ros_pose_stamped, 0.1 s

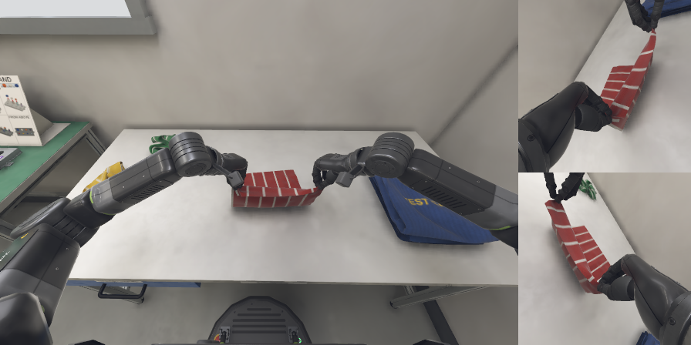R 432 -190 976, 0 0 -100, 82 57 0, 0, tips 17 45 124, 19 56 125, 5 51 126, -12 47 122, -28 49 109. L 435 64 976, 0 0 -100, -82 58 0, 0, tips 14 -37 125, 21 -50 126, 4 -48 126, -13 -47 122, -28 -49 109. Base. Head 0 47. Camera 78 -1 1426, 67 0 -74, 0 -100 0
right_pose: {position: {x: 0.4324, y: -0.1904, z: 0.9756}, orientation: {x: 0.465, y: 0.886, z: 0.000, w: 0.000}}
right_gripper: {position: 0.0000}
right_thumb: {thumb_x: 0.0175, thumb_y: 0.0446, thumb_z: 0.1244}
right_index: {index_x: 0.0190, index_y: 0.0561, index_z: 0.1255}
right_middle: {middle_x: 0.0049, middle_y: 0.0507, middle_z: 0.1257}
right_ring: {ring_x: -0.0124, ring_y: 0.0469, ring_z: 0.1219}
right_little: {little_x: -0.0279, little_y: 0.0494, little_z: 0.1092}
left_pose: {position: {x: 0.4346, y: 0.0644, z: 0.9759}, orientation: {x: -0.459, y: 0.888, z: -0.002, w: 0.000}}
left_gripper: {position: 0.0000}
left_thumb: {thumb_x: 0.0135, thumb_y: -0.0371, thumb_z: 0.1254}
left_index: {index_x: 0.0209, index_y: -0.0499, index_z: 0.1255}
left_middle: {middle_x: 0.0042, middle_y: -0.0482, middle_z: 0.1262}
left_ring: {ring_x: -0.0128, ring_y: -0.0470, ring_z: 0.1220}
left_little: {little_x: -0.0279, little_y: -0.0490, little_z: 0.1091}
base: {forward: 0.0000, left: 0.0000, turn_left: 0.000}
head: {pan: 0.000, tilt: 0.821}

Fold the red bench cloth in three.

right_pose: {position: {x: 0.4110, y: -0.1900, z: 0.9575}, orientation: {x: 0.464, y: 0.886, z: -0.007, w: -0.005}}
right_thumb: {thumb_x: 0.0198, thumb_y: 0.0792, thumb_z: 0.1046}
right_index: {index_x: 0.0197, index_y: 0.0358, index_z: 0.1163}
right_middle: {middle_x: 0.0050, middle_y: 0.0399, middle_z: 0.1198}
right_ring: {ring_x: -0.0124, ring_y: 0.0472, ring_z: 0.1219}
right_little: {little_x: -0.0278, little_y: 0.0496, little_z: 0.1092}
left_pose: {position: {x: 0.4141, y: 0.0642, z: 0.9570}, orientation: {x: -0.459, y: 0.888, z: 0.010, w: -0.004}}
left_thumb: {thumb_x: 0.0156, thumb_y: -0.0498, thumb_z: 0.1217}
left_index: {index_x: 0.0202, index_y: -0.0428, index_z: 0.1228}
left_middle: {middle_x: 0.0042, middle_y: -0.0446, middle_z: 0.1242}
left_ring: {ring_x: -0.0128, ring_y: -0.0474, ring_z: 0.1220}
left_little: {little_x: -0.0277, little_y: -0.0497, little_z: 0.1091}
base: {forward: 0.0000, left: 0.0001, turn_left: 0.000}
